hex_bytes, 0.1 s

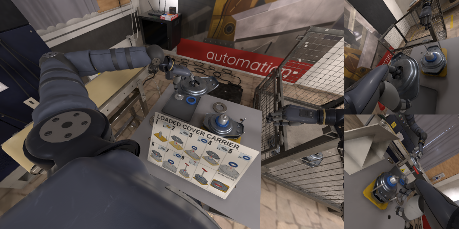R 484 474 298, -14 94 32, -91 -25 33, 22, tips 15 28 124, 24 65 125, 6 65 125, -10 40 66, -21 39 59. L 60 405 469, 12 99 6, -93 13 -34, 65, tips 15 -8 125, 23 -89 126, 7 -86 125, -10 -43 55, -22 -42 50. Base. Head 38 54. Camera 1358, 0 81 59, 100 0 0

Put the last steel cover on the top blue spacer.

800800800800800800C4A80080080080080080080080080080080080080080080088472D84A8048238EA7A3800800800800800800800800800800800800800800800800800800800800
